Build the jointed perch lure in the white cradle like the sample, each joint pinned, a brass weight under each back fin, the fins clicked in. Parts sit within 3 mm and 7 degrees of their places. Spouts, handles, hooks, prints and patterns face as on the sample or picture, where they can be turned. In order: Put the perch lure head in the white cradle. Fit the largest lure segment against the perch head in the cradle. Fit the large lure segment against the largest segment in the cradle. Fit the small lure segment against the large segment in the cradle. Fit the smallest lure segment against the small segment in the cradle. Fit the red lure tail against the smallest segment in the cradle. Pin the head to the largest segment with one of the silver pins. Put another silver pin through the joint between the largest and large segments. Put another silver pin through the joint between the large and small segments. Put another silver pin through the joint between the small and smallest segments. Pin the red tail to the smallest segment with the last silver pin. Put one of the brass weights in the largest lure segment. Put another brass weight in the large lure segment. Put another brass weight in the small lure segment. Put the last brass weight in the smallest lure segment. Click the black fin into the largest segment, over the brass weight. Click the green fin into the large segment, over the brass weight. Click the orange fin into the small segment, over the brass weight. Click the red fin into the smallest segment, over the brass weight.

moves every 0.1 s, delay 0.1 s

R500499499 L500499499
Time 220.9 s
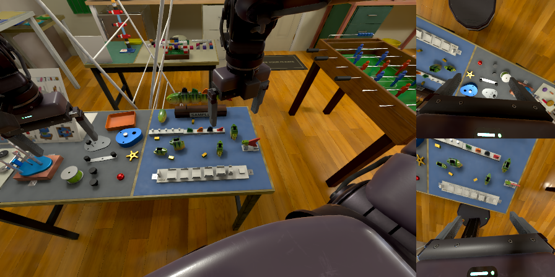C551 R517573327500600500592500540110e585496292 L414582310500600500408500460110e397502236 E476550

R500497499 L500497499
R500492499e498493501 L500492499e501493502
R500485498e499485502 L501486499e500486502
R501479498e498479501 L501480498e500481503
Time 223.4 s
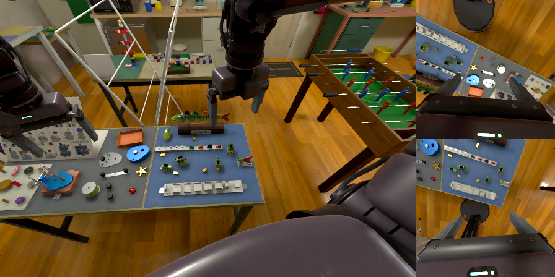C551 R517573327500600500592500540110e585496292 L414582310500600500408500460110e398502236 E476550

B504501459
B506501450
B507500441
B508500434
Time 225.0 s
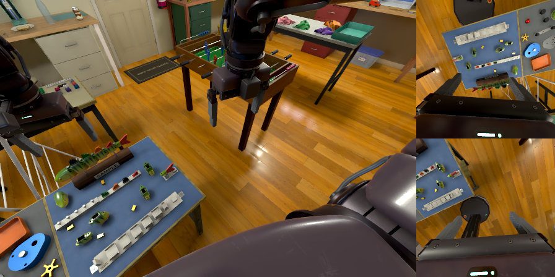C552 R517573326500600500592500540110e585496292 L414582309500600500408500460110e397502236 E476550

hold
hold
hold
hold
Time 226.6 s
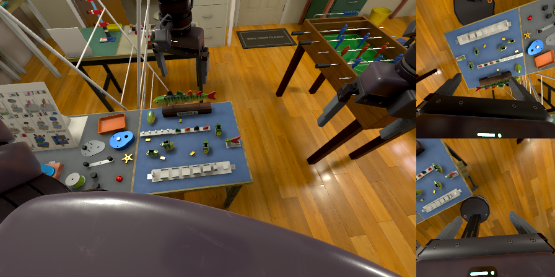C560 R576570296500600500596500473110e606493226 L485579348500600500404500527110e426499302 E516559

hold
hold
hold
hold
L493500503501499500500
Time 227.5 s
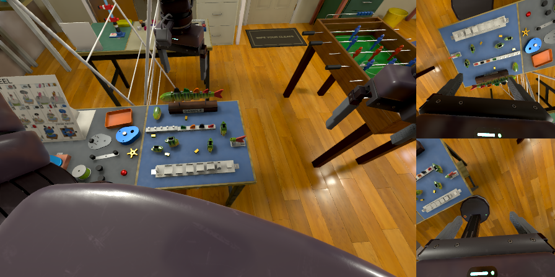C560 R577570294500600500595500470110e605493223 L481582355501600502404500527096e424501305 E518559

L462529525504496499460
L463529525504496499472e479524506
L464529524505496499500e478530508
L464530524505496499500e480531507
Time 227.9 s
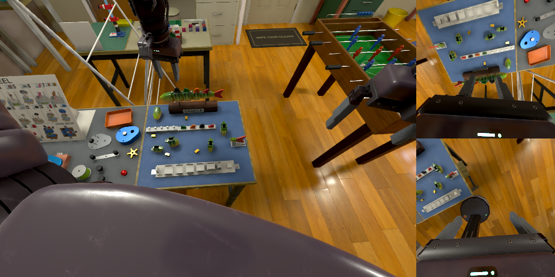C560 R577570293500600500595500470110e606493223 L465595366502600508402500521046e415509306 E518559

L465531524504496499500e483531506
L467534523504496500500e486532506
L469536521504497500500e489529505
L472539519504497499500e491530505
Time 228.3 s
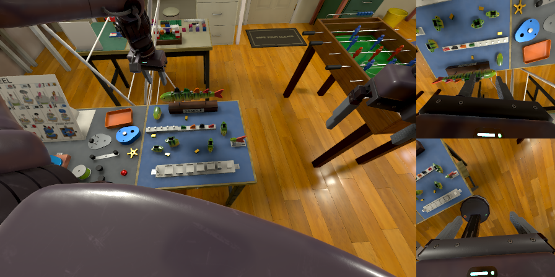C560 R577570293500600500595500470110e606493222 L450610377502599514401500516046e406523308 E518559

L475541518504497499500e494530505
L477543515503497500500e498529506
L481545513503498500500e502525507
L485548510502498500500
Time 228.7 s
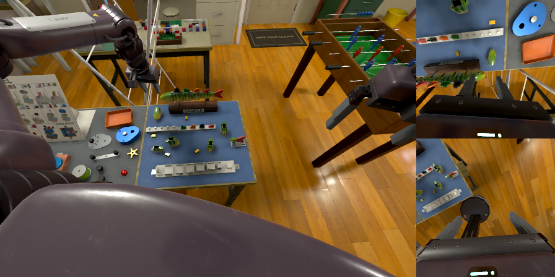C560 R577570293500600500595500470110e606493222 L438630385502598518401500511046e403536310 E518559

L489549507502499500500
L494544505
L497537502
L500526500501499500500
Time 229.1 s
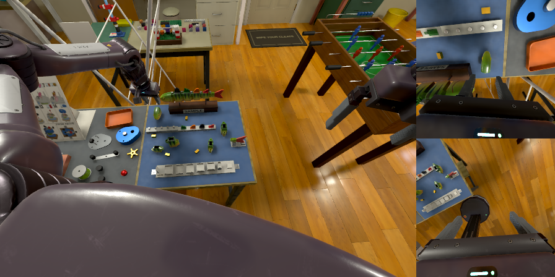C560 R577570293500600500595500470110e606493222 L433651388502598520401500510046e405546313 E518559

L501516499
L501506499
L500502498
hold
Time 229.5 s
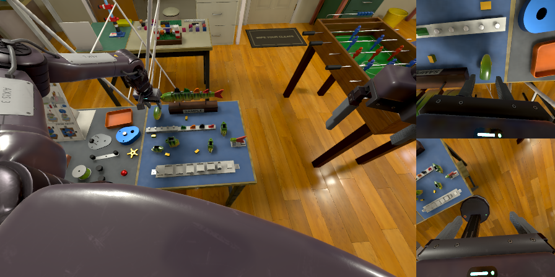C560 R577570293500600500595500470110e606493222 L433658388501598521400500509046e407550314 E518559

hold
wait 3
L501497497
hold
hold
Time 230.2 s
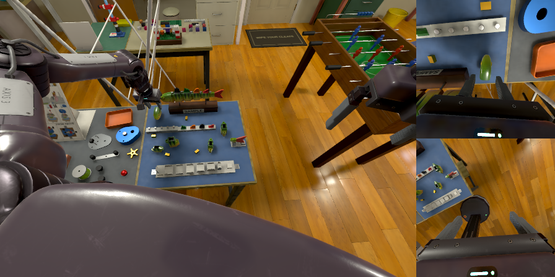C560 R577570293500600500595500470110e606493222 L433658388502598521400500509046e407550314 E518559

hold
L501506499
L501513500500501500500
L501520499
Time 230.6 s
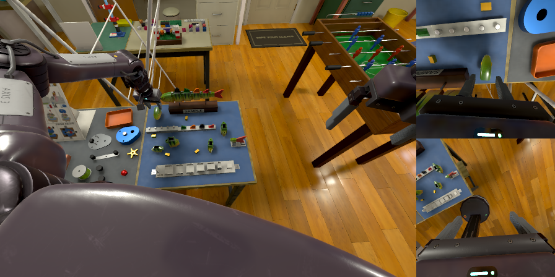C560 R577570293500600500595500470110e606493223 L433659388502598521400500509046e408550315 E518559

L501523499
L501519498
L500511498
L500504499
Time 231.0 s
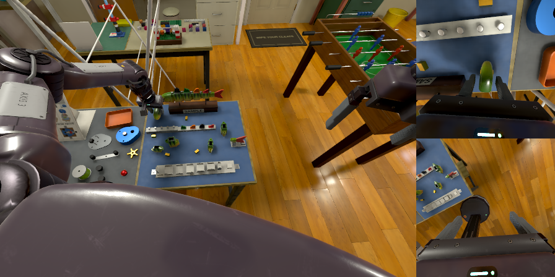C560 R577570293500600500595500470110e606493222 L434668388502598520401500510046e411556316 E518559

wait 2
L500499498500500500460
L500499499500500500460
L500499499500500500460
hold
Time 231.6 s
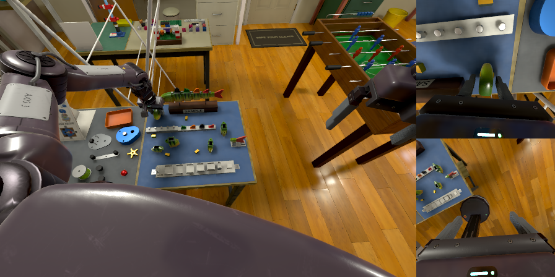C560 R577570293500600500595500470110e606493222 L434669388502598521401500510046e411557316 E518559

hold
L500499498500500500464
hold
hold
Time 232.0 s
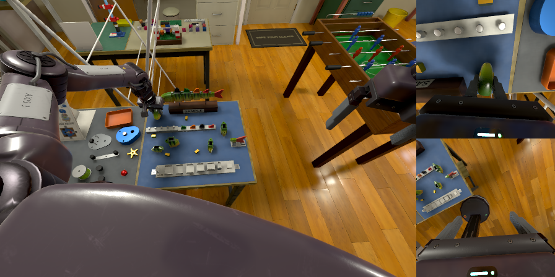C560 R577570293500600500595500470110e606493222 L434669388502598520401500510028e411557316 E518559

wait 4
L501491498
L501482496500501500500
L504471488501506500500
L508465477500511500500
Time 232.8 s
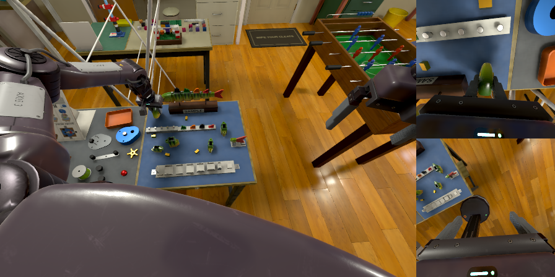C560 R577570293500600500595500470110e606493222 L434664387502598521401500512028e409555315 E518559

L511467465500517500500
L514475456500522500500
L515484452499524500500
L516489451499525500500
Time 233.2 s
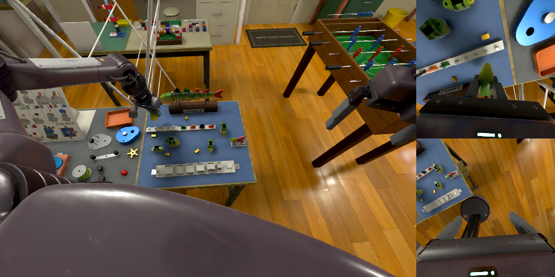C560 R577570293500600500595500470110e606493223 L439652371508598520408500539028e397547306 E518559

L517494450500526500500
L517497449500526500500
L517499448500526500500e485506481
L517500448499526500500e488506482
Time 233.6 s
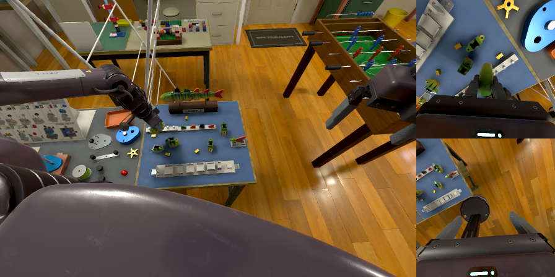C560 R577570294500600500595500470110e606493223 L446650349515598515430499572028e388547296 E518559

L516501449499526500500
L516504449500526500500
L516508448500525500500
L515511451500524500500
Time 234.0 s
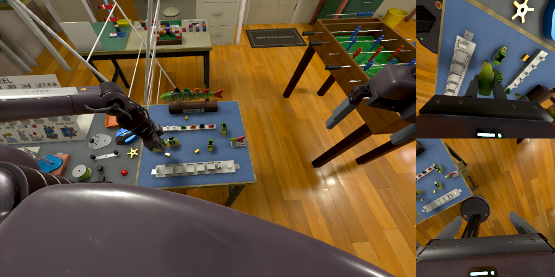C560 R577570294500600500595500470110e606493223 L454651327519598508464499593028e383549289 E518559

L512515459499521500500
L509518469499516500500
L506517481500509499500
L502512492
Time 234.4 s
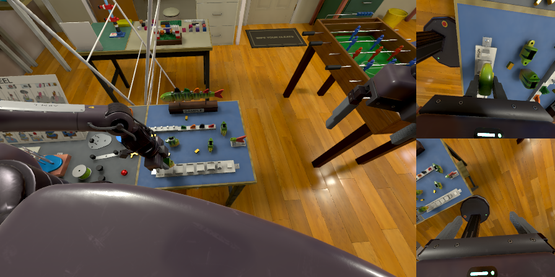C560 R577570294500600500595500470110e606493223 L458658311520598501492500600028e383551290 E518559

L500506497500501500500
L500503499
hold
L500499499
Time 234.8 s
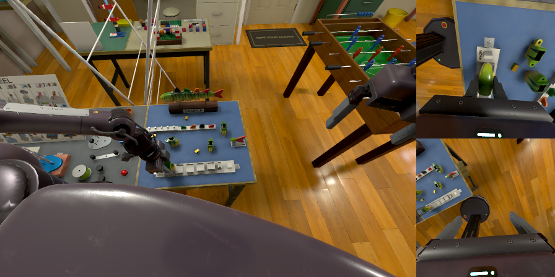C560 R577570294500600500595500470110e606493223 L459661310521598501493500600028e384552291 E518559

hold
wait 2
L499502499500499500500
L498505500
L498507500
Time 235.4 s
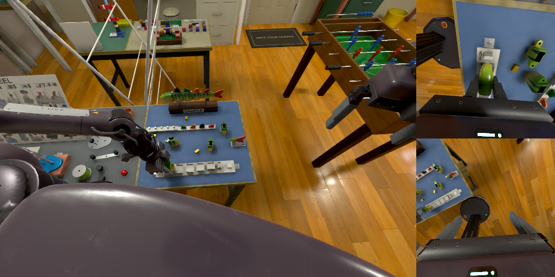C560 R577570294500600500595500470110e606493223 L458662310521598501492500600028e384552291 E518559

L499507499e501505501
L500506499e501506501
L500504499
hold
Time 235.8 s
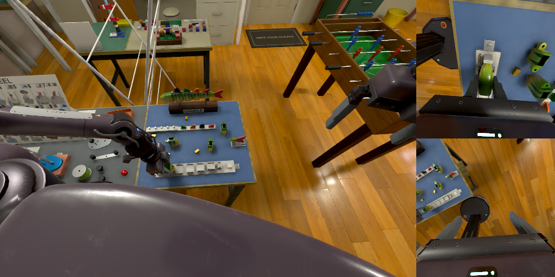C560 R577570294500600500595500470110e606493223 L458665310521598501492500600028e384554291 E518559

hold
hold
L500499499500500500514
hold
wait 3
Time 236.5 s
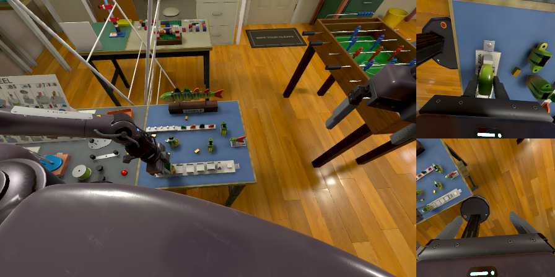C560 R577570294500600500595500470110e606493223 L458666310521598501492500600041e384554291 E518559

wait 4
L500500499
hold
L500500499
hold
hold
L501493499
L501485499
L500478499
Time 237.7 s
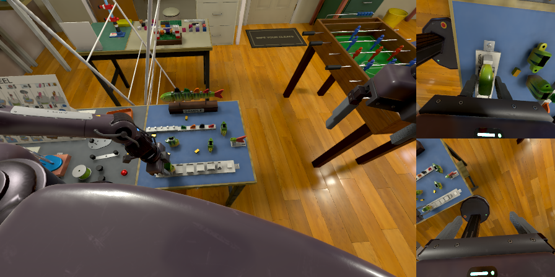C560 R577570294500600500595500470110e606493223 L458665310521598501492500600042e384554291 E518559

L500473500
L500467504500499501500
L500466512500498503504
L501479528500496505500
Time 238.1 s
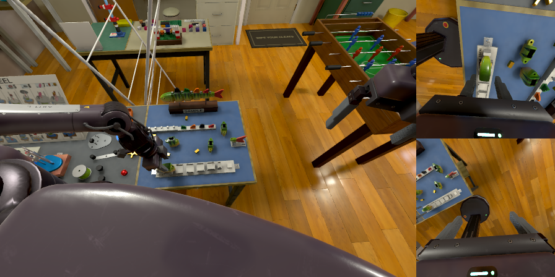C560 R577570294500600500595500470110e606493223 L458653312521598502492500600042e381552287 E518559

L501495541499495508500
L501507546498495509500
L502512546499494509500e534500541
L501514538499495508500e532500534
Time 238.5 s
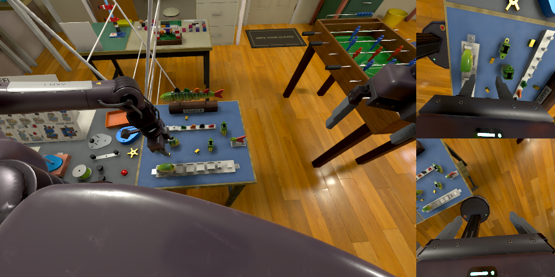C560 R578570294500600500595500470110e606493223 L458649328510599501485500599046e389551299 E518559

L500512530499496506500
L499510518500497504500
L500508509
L500505503
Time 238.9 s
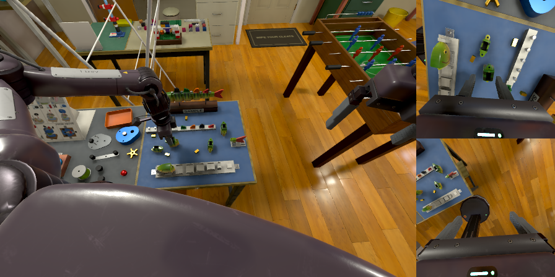C560 R577570293500600500595500470110e606493222 L458655341501600500478501598046e400552309 E518559

L500502500
hold
L500500499
hold
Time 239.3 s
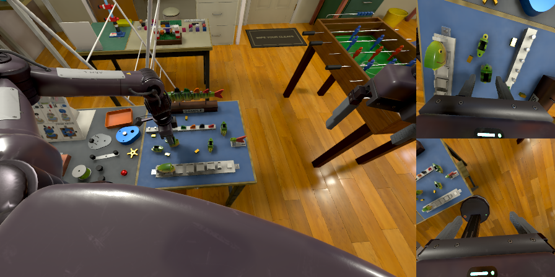C560 R577570293500600500595500470110e606493223 L458657343500600500478500598046e401552310 E518559

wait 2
L500503499
L500509500
L501515500
L500517500
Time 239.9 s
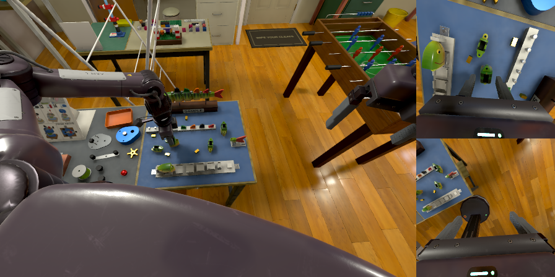C560 R577570294500600500595500470110e606493223 L458659343501600500478500598046e402553311 E518559

L500513499
L500508499
hold
hold
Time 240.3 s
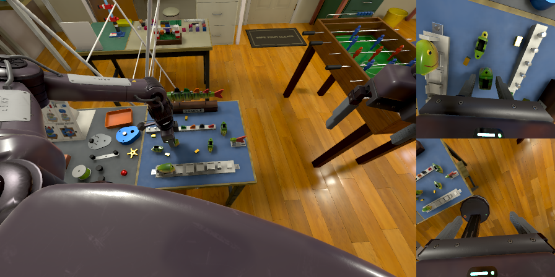C560 R577570293500600500595500470110e606493223 L458665343500600500478500598046e403556311 E518559

L500499499500500500460
L500499499500500500460
L500500499500500500460
L500500499500500500460
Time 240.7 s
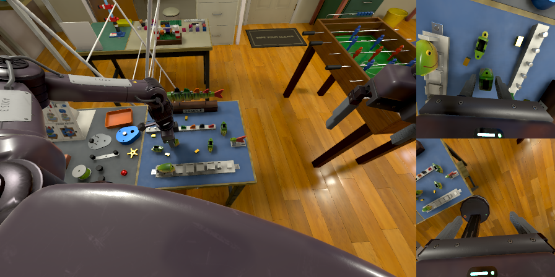C560 R577570293500600500595500470110e606493223 L458665343500600500478500598036e404556312 E518559

L500499499500500500469
hold
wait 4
L500493498
L501486495
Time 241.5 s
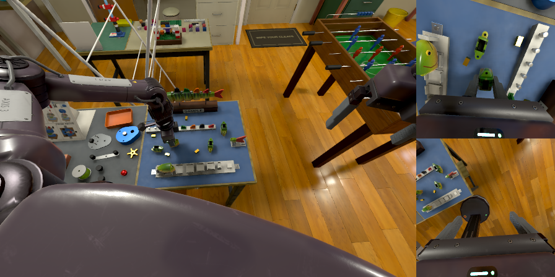C560 R577570293500600500595500470110e606493223 L458665343500600500478500598030e404556312 E518559

L505478484500502500500
L509474473500504501500
L512473466500505500500e496490497
L514474461500505500500
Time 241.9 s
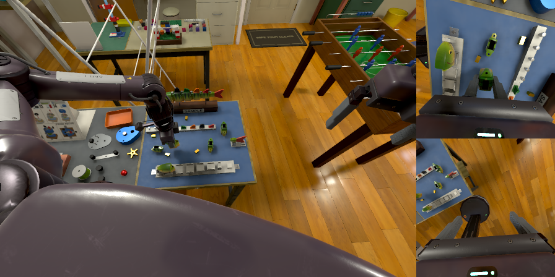C560 R577570293500600500595500470110e606493223 L461655335500600500482500598030e401553309 E518559

L514475460500505500500
L513478460499505500500
L512492464499504500500
L511509469500503500500
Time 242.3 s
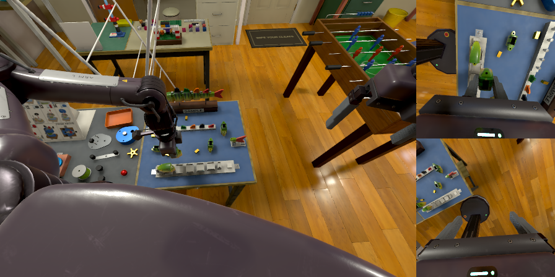C560 R577570294500600500595500470110e606493223 L467646318500600500489500599030e399550308 E518559

L507522480500502500500
L503527491500501500500
L500522497e506507504
L499513498
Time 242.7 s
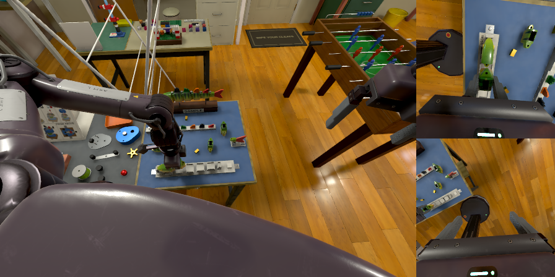C560 R577570294500600500595500470110e606493223 L469655311500600500492500600030e402554311 E518559

L500506499
hold
L500500499
hold
hold
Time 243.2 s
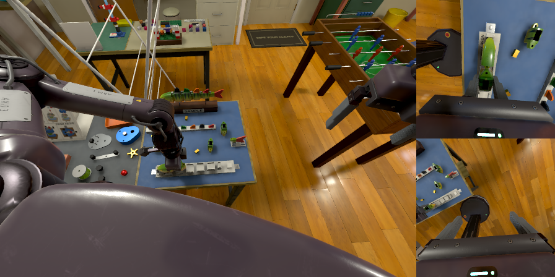C560 R577570294500600500595500470110e606493223 L469658311500600500492500600030e403556312 E518559

L498503499
L497506500
L498507500
L499506500
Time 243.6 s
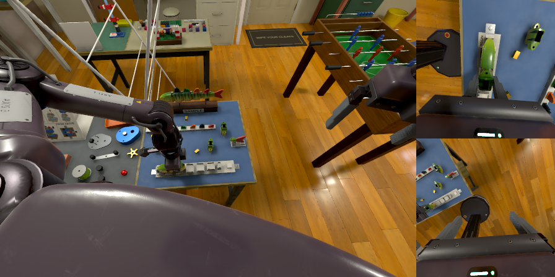C560 R577570294500600500595500470110e606493223 L469660311500600500492500600030e403556311 E518559

L500505499
L500504499
hold
L500500499
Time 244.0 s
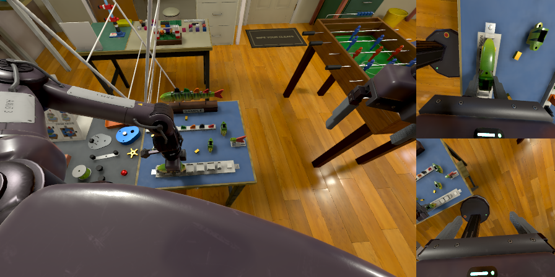C560 R577570294500600500595500470110e606493223 L469662311500600500492500600030e403557311 E518559

hold
hold
L500500499500500500512
hold
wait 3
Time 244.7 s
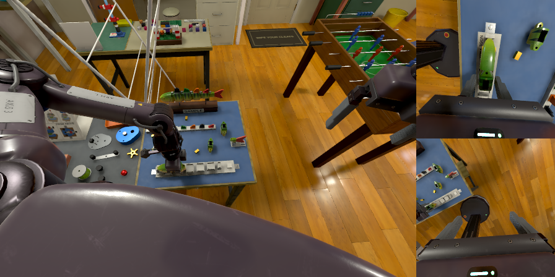C560 R577570294500600500595500470110e606493223 L469662311500600500492500600042e403557311 E518559

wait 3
L500492499
L500483499
L501474500500501500500
L504470504500505501500
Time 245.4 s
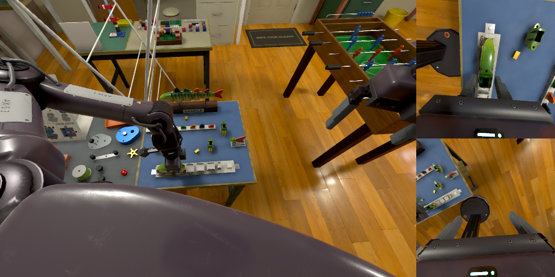C560 R577570294500600500595500470110e606493223 L469659311500600500492500600042e402556311 E518559

L518478517500516501500e516489514
L531490530500528500503e532491522
L538497537500534500500e541493524
L539501537500534500500
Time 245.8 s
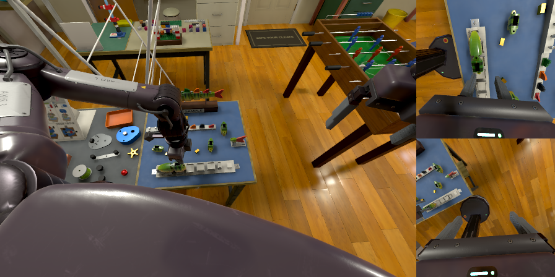C560 R577570294500600500595500470110e606493223 L476650319500600500516500599042e409552316 E518559

L538503536500534500500
L537503536500535500503
L537504536500535499500
L537505536501534499500e547498509
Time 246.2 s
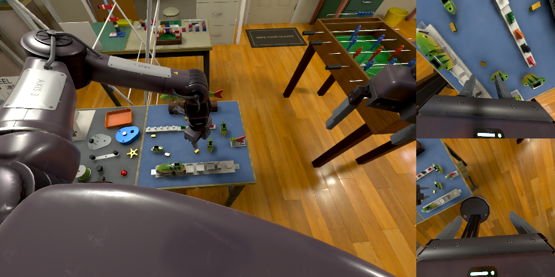C560 R577570293500600500595500470110e606493223 L493651335499600499564501577045e428550324 E518559

L537506536501534499500e551497507
L536506536501533499500
L532506533501530500500
L527506527500526500500
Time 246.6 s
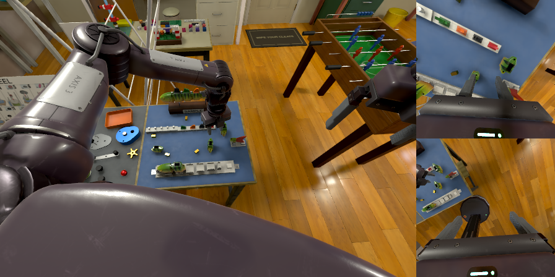C560 R577570293500600500595500470110e606493223 L509654352500600499594500535045e449550326 E518559

L518506518500518500500
L509505510501510499500
L502503504501504499500
L499502500
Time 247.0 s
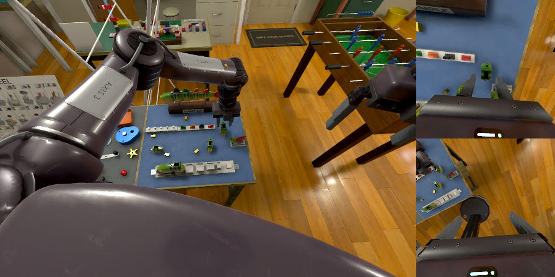C560 R577570293500600500595500470110e605493222 L518657361500600499600500507045e463552324 E518559

hold
hold
hold
hold
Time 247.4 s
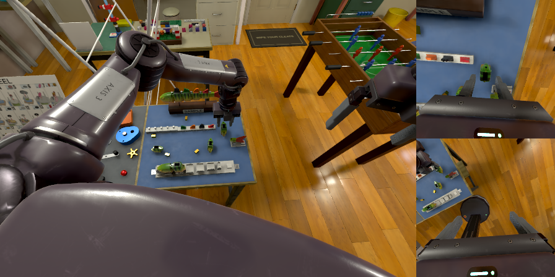C560 R577570293500600500595500470110e606493222 L519658361500600500600500506045e464552324 E518559

L498499499
L497499499
hold
hold
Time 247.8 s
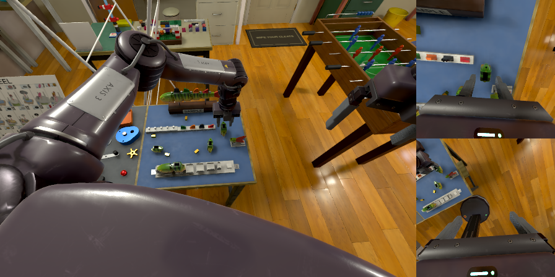C560 R577570293500600500595500470110e606493222 L518658361500600500600500506045e463552324 E518559

hold
L498504500
L498509500500501500500
L498514500
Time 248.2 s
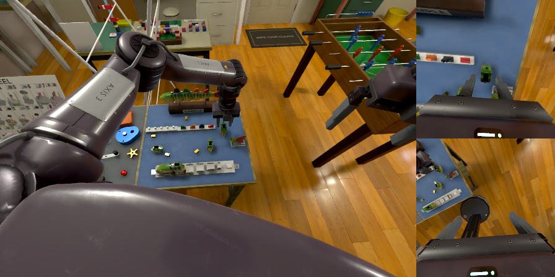C560 R577570293500600500595500470110e606493222 L518659361500600500600500506045e464553324 E518559

L498517500
L498514499
L499508499
L499503499
